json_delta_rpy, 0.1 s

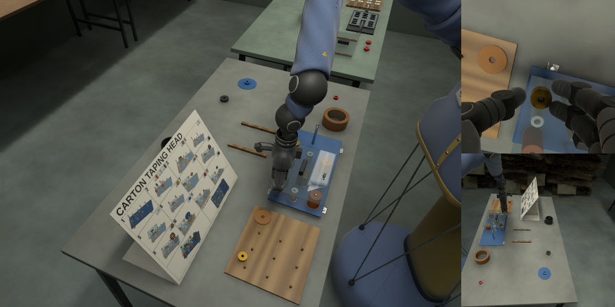R 657 105 101, 0 0 -100, -13 -99 0, 30, tips 0 -27 177, 15 26 178, -15 25 178. Base. Camera 760 756 903, 5 -69 -73, -100 -8 0

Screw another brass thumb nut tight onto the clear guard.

{"arm": {"position": {"x": -0.9, "y": -0.1, "z": 0.2}, "rotation": {"roll": 0.0, "pitch": -0.1, "yaw": 10.6}}}
